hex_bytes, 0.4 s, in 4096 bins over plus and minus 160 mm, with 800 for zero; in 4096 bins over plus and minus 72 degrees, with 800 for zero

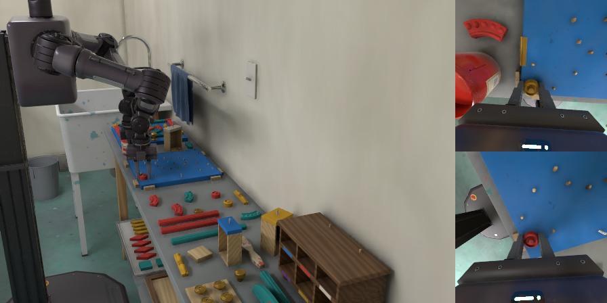R -316 687 1615, 0 100 0, 99 0 10, 30. L -400 687 1835, 0 100 -1, 35 -1 -94, 30. Base. Camera 719, 0 34 94, 100 0 0

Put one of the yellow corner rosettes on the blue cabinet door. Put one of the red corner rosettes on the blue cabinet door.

8067FA8068008008009647F77FA80A800800800963800800800
